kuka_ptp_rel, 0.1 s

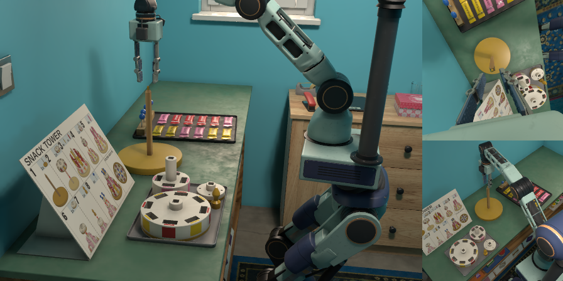R joints -5 40 -15 54 10 87 -98, 634 -20 1078, 0 0 -100, -100 -3 0, 40. Torso joints 311. Base. Camera 39 1478 1518, 22 -90 -39, -97 -25 2

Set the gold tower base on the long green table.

; hold
